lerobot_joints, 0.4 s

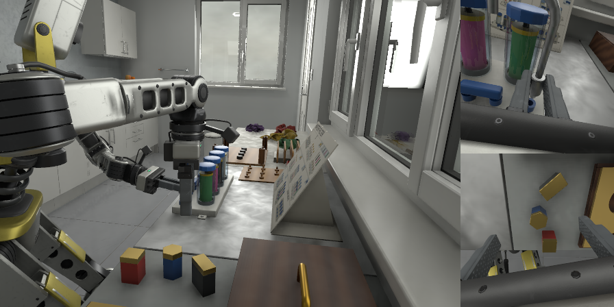R joints 130 81 -122 125 -80 93 -119, 330 -330 181, 0 0 -100, -30 -95 0, 110. L joints 22 37 -76 127 -42 -52 75, 388 2 82, 85 -49 -18, -50 -86 0, 18. Torso joints 326. Base. Camera 186 -909 420, 36 90 -24, 93 -37 3
{"right_j1.pos": 129.9, "right_j2.pos": 80.6, "right_j3.pos": -122.0, "right_j4.pos": 125.3, "right_j5.pos": -80.5, "right_j6.pos": 92.6, "right_j7.pos": -119.4, "right_grip.pos": 100, "left_j1.pos": 22.5, "left_j2.pos": 37.2, "left_j3.pos": -75.6, "left_j4.pos": 127.2, "left_j5.pos": -41.6, "left_j6.pos": -51.8, "left_j7.pos": 74.9, "left_grip.pos": 17, "t1.pos": 325.9, "forward.pos": 0.0, "left.pos": 0.0, "turn_left.pos": 0.0}

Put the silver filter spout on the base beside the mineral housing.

{"right_j1.pos": 129.9, "right_j2.pos": 80.6, "right_j3.pos": -122.0, "right_j4.pos": 125.4, "right_j5.pos": -80.5, "right_j6.pos": 92.6, "right_j7.pos": -119.4, "right_grip.pos": 100, "left_j1.pos": 20.8, "left_j2.pos": 37.3, "left_j3.pos": -75.3, "left_j4.pos": 125.2, "left_j5.pos": -45.1, "left_j6.pos": -49.7, "left_j7.pos": 77.5, "left_grip.pos": 0, "t1.pos": 325.9, "forward.pos": 0.0, "left.pos": 0.0, "turn_left.pos": 0.0}
